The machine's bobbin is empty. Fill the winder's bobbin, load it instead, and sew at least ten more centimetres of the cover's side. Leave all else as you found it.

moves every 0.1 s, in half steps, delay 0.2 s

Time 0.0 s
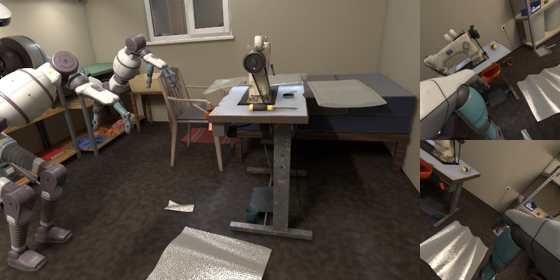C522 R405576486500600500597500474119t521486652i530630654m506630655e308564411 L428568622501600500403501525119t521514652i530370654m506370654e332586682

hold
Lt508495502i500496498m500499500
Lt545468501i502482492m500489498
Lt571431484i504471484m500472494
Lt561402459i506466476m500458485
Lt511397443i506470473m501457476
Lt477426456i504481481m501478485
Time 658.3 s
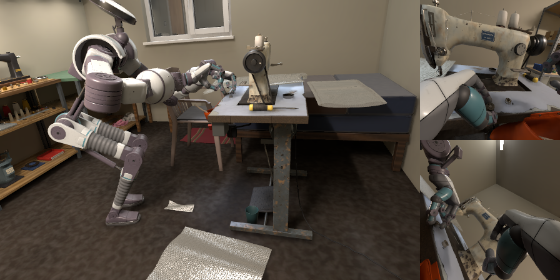C522 R512564595587550501544423547013t524535634i526582635m509555593e408544477 L520588638502572430403519517013t523465653i523419655m509444581e420614747

L502510499t493503500
L502506499
L502504499
L502502499
hold
hold
L502504500
Lt496501500
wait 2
L500504502t497501500
hold
L498506501t498500500
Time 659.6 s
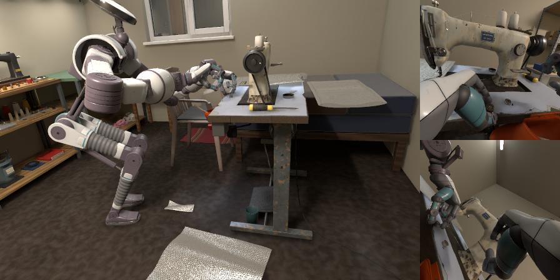C522 R513564595587550501544423547013t524535634i526582635m509555593e408544477 L520587638502572430403520517014t521467653i523419655m509444581e420614747

hold
L498504501
L498502501
Lt499500500
L498502501t500499500
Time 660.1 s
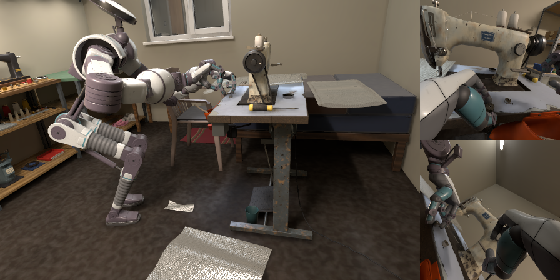C522 R513565595587550501544423547013t524535634i526582635m509555593e408544477 L520588638502572430403520517014t520467653i523419655m509444581e419614747

L498502501t501499500
L498502501
Lt502499500
hold
hold
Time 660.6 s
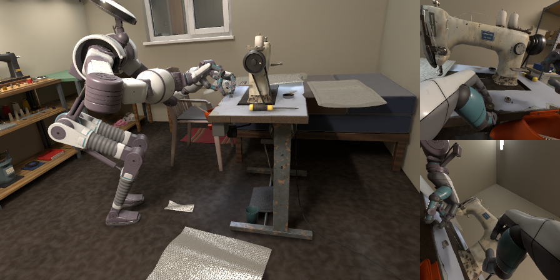C522 R513565595587550501544423547013t524535634i526582635m509555593e408544477 L519588638502572430404520517013t521466653i523419655m509444581e419614747

L498500500
hold
L498500500m500500501
L498500501m500500502
Li500499500m500500502
L498500501t500501500m500500503
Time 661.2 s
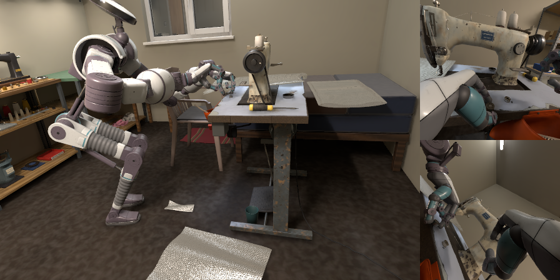C522 R513565595587550501544423547013t524535634i526582635m509555593e408544477 L519588638502572430404520517013t522465653i523419655m509444582e418614747

hold
Lm500500503
Li500499500
Lm500500503
hold
Lt500497500i500504500m499501506
Lt500499500i500502500
Lt500495499i500505499m500501501
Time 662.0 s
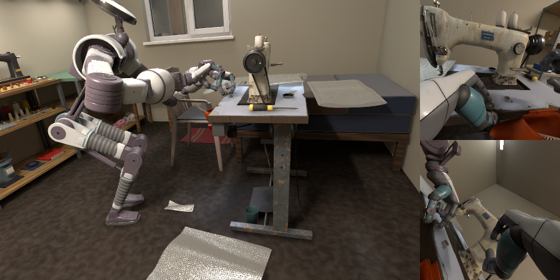C522 R513565595587550501544423547013t524535634i526582635m509555593e408544477 L518588639502572430404520517015t522466653i523417655m509445588e418615748

Lt500499500i500502500m500500501
hold
Lt500497500i500504499m500500499
Lt500496499m500500496
Lt500495499i501506499
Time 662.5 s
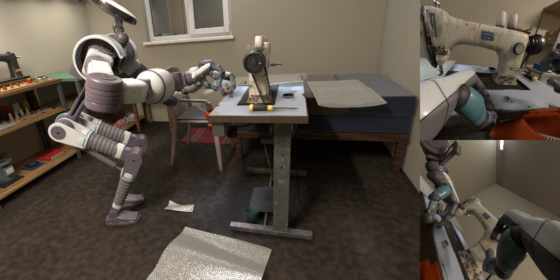C522 R513565595587550501544423547013t524535634i526582635m509555593e408544477 L518588639502572430404520517010t522464653i523421655m508446592e418615748

Lm500500496
Lm500500496
Lm500500496
Li500504499m500500496
Lt500496499i500503499m500499497
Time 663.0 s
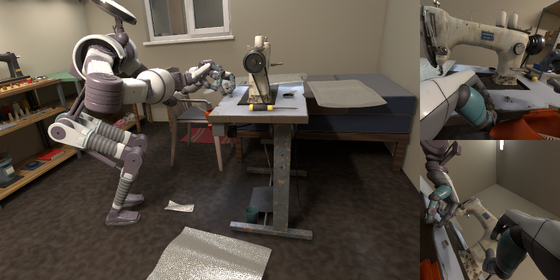C522 R513565595587550501544423547013t524535634i526582635m509555593e408544477 L518588639502572430404520517008t521463653i524423655m509446585e418615748

Lt500497499m500500499
Li500502499m500500501
Li500503499
Lt501495499i501504499
Lt501494499i501506499m500500499
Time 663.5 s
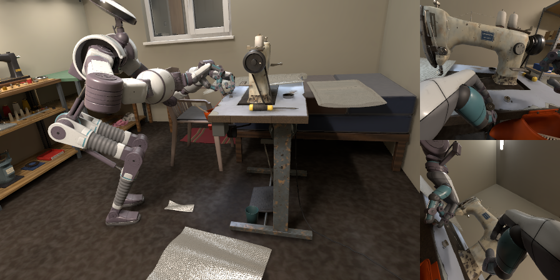C522 R513565595587550501544423547013t524535634i526582635m509555593e408544477 L518588639502572430404520517008t521463653i523422654m509445583e418615748

Lt501490498i501510498m500500498
Lt501489498i501510497m500499497
Li502511497m500499497
Lt501489497
hold
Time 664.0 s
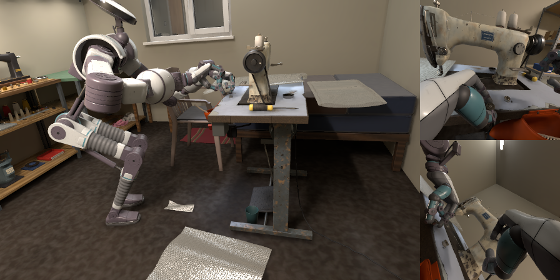C522 R513565595587550501544423547013t524535634i526582635m509555593e408544477 L518588639502572430404520517007t522462653i524423655m509444580e418615748

Lm500500499
hold
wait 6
Lt502486496i502513496
Li502514496
Lt502485496
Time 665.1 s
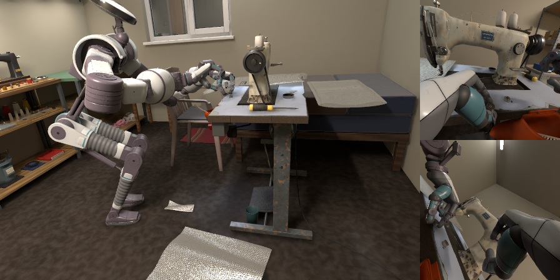C522 R513565595587550501544423547013t524535634i526582635m509555593e408544477 L518588639502572430404520517007t522462653i524423655m509444579e418615748

hold
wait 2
L500498500
L500496500
hold
hold
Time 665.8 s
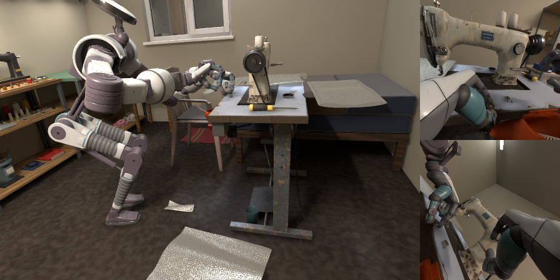C522 R513565595587550501544423547013t524535634i526582635m509555593e408544477 L518588639502572430404520517007t522461653i524423655m509444579e418614748

hold
L498498501498500493500
L493498502496500489500
L491500504495500486500
L493500504495500485500
L495500503495500485500
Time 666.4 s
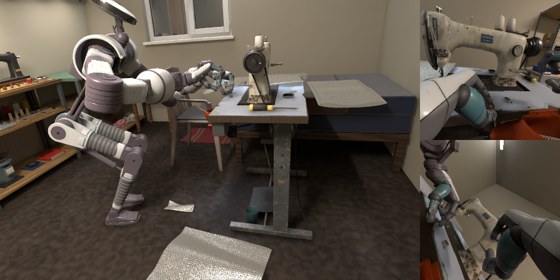C522 R513565595587550501544423547013t524535634i526582635m509555593e408544477 L517587639507570429405526517007t522461653i524423655m509444579e415616748

L493500502497500487500
L491498502495500486500
L493498504495500486500
L493500504495500486500
L495500505497500487500
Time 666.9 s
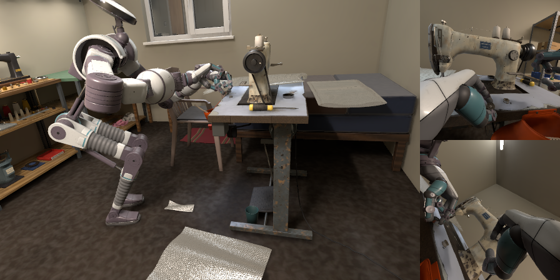C522 R513565595587550501544423547013t524535634i526582635m509555593e408544477 L516586640515566427409538516007t522461653i524423655m509444579e409619749

L496502501498500491500
hold
L500498500
hold
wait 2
L498502500t503486496
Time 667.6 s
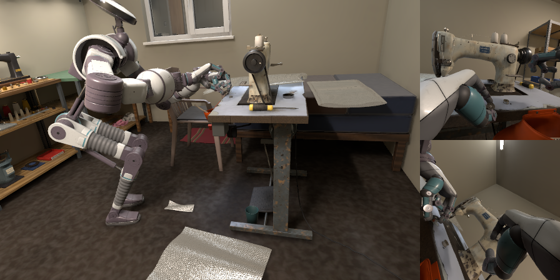C522 R513565595587550501544423547013t524535634i526582635m509555593e408544477 L515586640519564426412544515007t522461653i524423655m509444579e406621750

L496504501
L494504501
L493502502
L494502501
L493504502
L494504501
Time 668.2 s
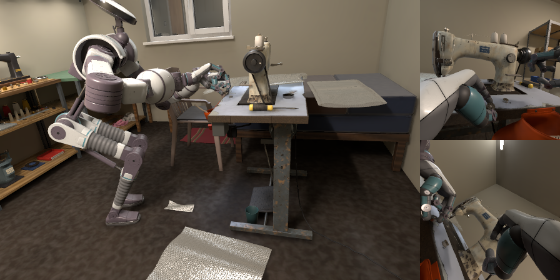C522 R513565595587550501544423547013t524535634i526582635m509555593e408544477 L514587641519564426412544515007t523461653i524423655m509444579e404621751

L495504503
hold
hold
hold
hold
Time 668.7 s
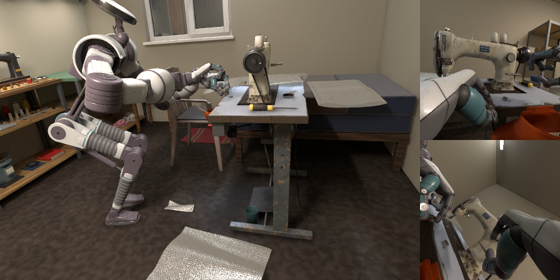C522 R513565595587550501544423547013t524535634i526582635m509555593e408544477 L513588641519564426412544515007t523461653i524423655m509444579e403621751

L500502500
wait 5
L500502500
hold
hold
hold
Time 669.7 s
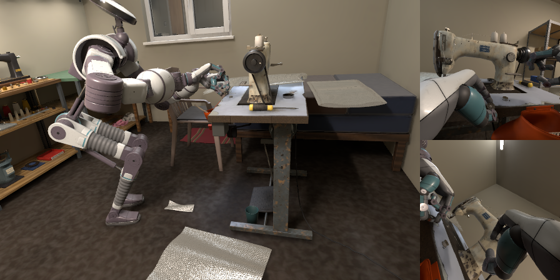C522 R513565595587550501544423547013t524535634i526582635m509555593e408544477 L513588641519564426412544515007t523461653i524423655m509444579e403622751

hold
hold
hold
L500502500
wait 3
L500502500
hold
hold
